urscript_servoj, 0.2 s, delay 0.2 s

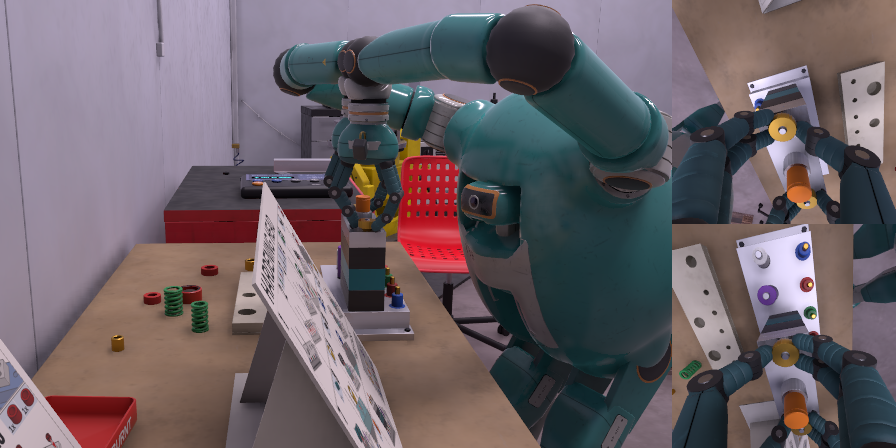R joints 123 57 -70 122 111 -92 -58, 363 -67 183, 0 0 -100, -88 47 0, 18, tips 0 -18 144, 12 16 145, -12 17 145. L joints 132 53 -82 112 -66 85 48, 400 36 182, -1 0 -100, 78 -63 0, 18, tips 0 18 144, 12 -18 146, -12 -16 146. Torso joints 409. Base. Camera 876 960 414, -41 -89 -22, -91 41 1
servoj([2.1461, 0.9920, -1.2168, 2.1334, 1.9411, -1.6077, -1.0134]) # right
rq_move(219) # right
set_thumb([0.000, -0.018, 0.144]) # right
set_index([0.012, 0.016, 0.145]) # right
set_middle([-0.012, 0.017, 0.145]) # right
servoj([2.3020, 0.9182, -1.4388, 1.9556, -1.1591, 1.4828, 0.8329]) # left
rq_move(219) # left
set_thumb([0.000, 0.018, 0.144]) # left
set_index([0.012, -0.018, 0.146]) # left
set_middle([-0.012, -0.016, 0.146]) # left
set_torso([0.409])
set_base([0.000, 0.000, 0.0000])

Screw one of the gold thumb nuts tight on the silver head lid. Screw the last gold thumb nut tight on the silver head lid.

servoj([2.2072, 1.0105, -1.2875, 2.1298, 1.9696, -1.5587, -0.4453]) # right
rq_move(216) # right
set_thumb([0.000, -0.020, 0.144]) # right
set_index([0.012, 0.017, 0.145]) # right
set_middle([-0.012, 0.018, 0.146]) # right
servoj([2.2363, 0.9076, -1.3514, 1.9502, -1.1925, 1.5480, 0.2574]) # left
rq_move(215) # left
set_thumb([0.000, 0.020, 0.145]) # left
set_index([0.012, -0.019, 0.146]) # left
set_middle([-0.012, -0.017, 0.146]) # left
set_torso([0.408])
